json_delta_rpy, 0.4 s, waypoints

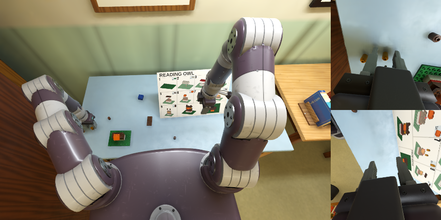R 388 -241 214, 0 0 -100, 100 -9 0, 49. L 429 403 27, 0 0 -100, -9 -100 0, 38. Base. Camera 8 -6 921, 48 -5 -88, -10 -99 0

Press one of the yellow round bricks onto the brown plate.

{"right": {"position": {"x": -0.1, "y": -0.1, "z": 0.0}, "rotation": {"roll": 0.1, "pitch": 0.0, "yaw": 0.0}}, "left": {"position": {"x": 0.5, "y": -0.4, "z": -8.1}, "rotation": {"roll": 0.1, "pitch": -0.2, "yaw": 0.0}}}
